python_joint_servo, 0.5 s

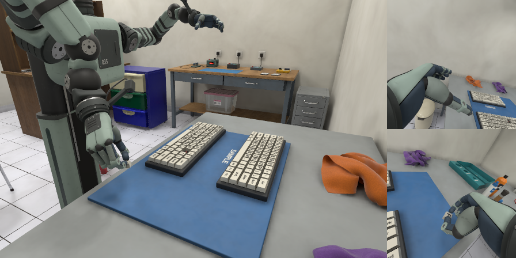R joints 153 41 -11 140 38 44 53, 392 -406 66, 43 14 -89, 31 -95 0, 5, tips 14 25 91, 15 49 92, 6 37 60, -8 34 53. L joints 150 92 64 130 42 -9 -3, 445 223 343, 22 -88 -42, -98 -20 -10, 81, tips 13 10 103, 18 -89 104, 3 -89 105, -11 -90 102. Torso joints 686. Base. Camera 620 -776 311, -21 90 -37, 97 23 0
right.servo_j([2.674, 0.711, -0.186, 2.446, 0.659, 0.761, 0.917])
right.gripper.move(0.005)
right.move_thumb(0.014, 0.025, 0.091)
right.move_index(0.015, 0.049, 0.092)
right.move_middle(0.006, 0.037, 0.060)
right.move_ring(-0.008, 0.034, 0.053)
left.servo_j([2.614, 1.606, 1.118, 2.260, 0.740, -0.160, -0.046])
left.gripper.move(0.081)
left.move_thumb(0.013, 0.010, 0.103)
left.move_index(0.018, -0.089, 0.104)
left.move_middle(0.003, -0.089, 0.105)
left.move_ring(-0.011, -0.090, 0.102)
torso.move(0.686)
base.move(0.000, 0.000, 0.000)

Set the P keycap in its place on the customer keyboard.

right.servo_j([2.900, 0.848, -0.486, 2.404, 0.129, 0.649, 0.057])
right.gripper.move(0.002)
right.move_thumb(0.014, 0.027, 0.090)
right.move_index(0.015, 0.047, 0.092)
right.move_middle(0.006, 0.037, 0.061)
left.servo_j([2.613, 1.604, 1.117, 2.259, 0.738, -0.159, -0.046])
